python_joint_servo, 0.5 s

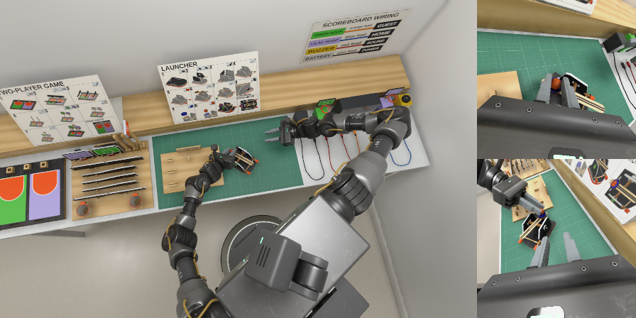R joints 11 73 -56 108 -5 5 -129, 437 -357 132, 57 60 -57, 72 -69 0, 28. L joints 42 -3 -72 60 -28 -16 -124, 516 -198 67, 23 -75 -62, -85 -47 25, 20. Torso joints 903. Base. Camera 177 57 1385, 21 -19 -96, -67 -74 0
right.servo_j([0.200, 1.282, -0.976, 1.882, -0.089, 0.080, -2.250])
right.gripper.move(0.028)
left.servo_j([0.729, -0.052, -1.259, 1.048, -0.483, -0.271, -2.165])
left.gripper.move(0.020)
torso.move(0.903)
base.move(0.000, 0.000, 0.000)

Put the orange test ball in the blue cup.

left.servo_j([0.728, -0.051, -1.259, 1.051, -0.483, -0.272, -2.165])
left.gripper.move(0.032)
